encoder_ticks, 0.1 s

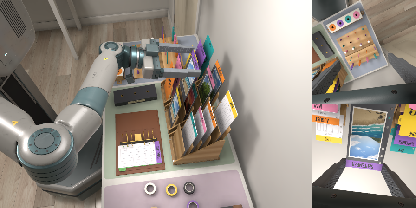R joints 84 25 -98 116 2 -74 94, 736 19 357, 93 28 -23, -29 96 0, 94. L joints 116 68 -95 111 -74 104 -135, 503 420 420, 0 0 -100, 0 100 0, 128. Torso joints 777. Camera 745 -536 909, -14 55 -82, 98 18 -5
3000,2332,935,3365,2067,1208,3112,94,3365,2820,964,3310,1204,3228,507,128,777

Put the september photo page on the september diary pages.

3089,2378,959,3406,2271,1221,3057,91,3367,2818,967,3308,1206,3233,508,128,774
